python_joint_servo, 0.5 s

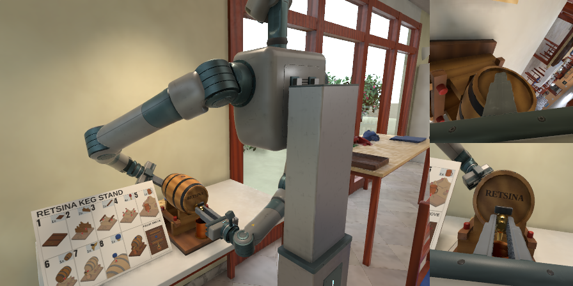R joints 3 -4 -96 73 -91 -96 -77, 322 142 140, 100 1 10, 1 -100 0, 20. L joints 61 38 -92 67 -44 66 26, 571 150 163, -31 -75 -58, 48 -65 59, 0. Torso joints 919. Base. Camera -463 671 636, 77 -60 -21, -62 -78 -3
right.servo_j([0.051, -0.066, -1.672, 1.266, -1.589, -1.672, -1.335])
right.gripper.move(0.020)
left.servo_j([1.057, 0.660, -1.602, 1.166, -0.777, 1.160, 0.455])
left.gripper.move(0.000)
torso.move(0.919)
base.move(0.000, 0.000, 0.000)

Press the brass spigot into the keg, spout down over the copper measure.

right.servo_j([0.059, -0.066, -1.665, 1.271, -1.587, -1.665, -1.339])
right.gripper.move(0.000)
left.servo_j([1.054, 0.654, -1.605, 1.159, -0.772, 1.187, 0.453])
